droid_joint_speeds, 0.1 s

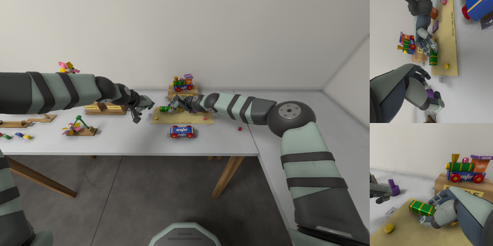R joints 107 12 56 72 11 0 0, 657 77 25, 1 75 -67, 100 0 1, 22, tips 12 15 105, 13 63 105, 5 36 62, -8 34 55. L joints 140 24 28 98 22 -6 -62, 601 185 47, 21 26 -94, -76 65 1, 22, tips 14 -15 90, 13 -64 91, 5 -37 62, -8 -34 55. Torso joints 540. Base. Head 0 47. Camera 135 0 472, 68 0 -73, 0 -100 0

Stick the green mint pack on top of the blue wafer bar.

[0.00, 0.00, 0.00, 0.00, 0.00, 0.00, 0.00, 0.80, 0.000, 0.030, 0.000, 0.000, -0.030, 0.000, 0.000, 0.000, 0.000, 0.000, 0.000, 0.000, 0.00, 0.00, 0.00, 0.00, 0.00, 0.00, 0.00, 0.78, 0.000, -0.030, 0.000, 0.001, 0.048, 0.001, 0.000, 0.000, 0.000, 0.000, 0.000, 0.000, 0.000, 0.000, 0.000, 0.00, 0.00, 0.00]
